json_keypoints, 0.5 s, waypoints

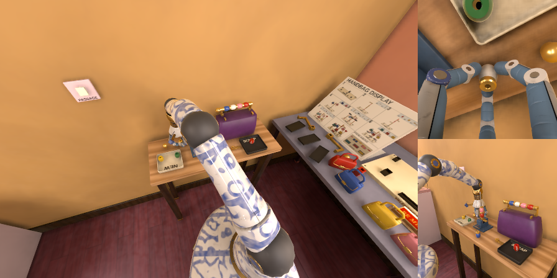R 558 301 20, 1 1 -100, 68 73 1, 23, tips 0 -18 147, 17 10 146, -18 10 147. Camera 18 150 675, 66 -1 -76, -1 -100 0
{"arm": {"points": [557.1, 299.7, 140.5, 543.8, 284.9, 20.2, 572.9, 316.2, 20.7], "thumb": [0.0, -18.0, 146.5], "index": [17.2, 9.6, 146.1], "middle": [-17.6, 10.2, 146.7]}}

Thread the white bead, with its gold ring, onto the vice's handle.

{"arm": {"points": [551.5, 295.8, 189.9, 543.7, 286.9, 69.8, 561.8, 306.4, 70.1], "thumb": [0.0, -8.0, 142.6], "index": [4.4, 2.4, 140.4], "middle": [-6.7, 4.0, 141.2]}}
